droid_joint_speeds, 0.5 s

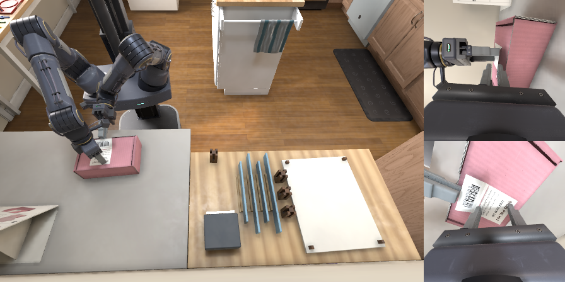R joints -35 47 -25 73 -2 67 -104, 548 -65 93, 3 0 -100, 86 51 3, 60. L joints -23 57 30 125 41 -94 -131, 463 -55 104, 98 -8 -18, -18 2 -98, 13. Torso joints 391. Base. Camera 996 295 839, -50 11 -86, 18 98 2

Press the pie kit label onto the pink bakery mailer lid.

[-0.01, -0.02, 0.00, -0.03, 0.00, 0.04, 0.00, 0.46, 0.23, -0.46, 0.15, 0.28, 0.07, 0.19, -0.09, 0.88, -0.002, 0.000, 0.000, 0.000]
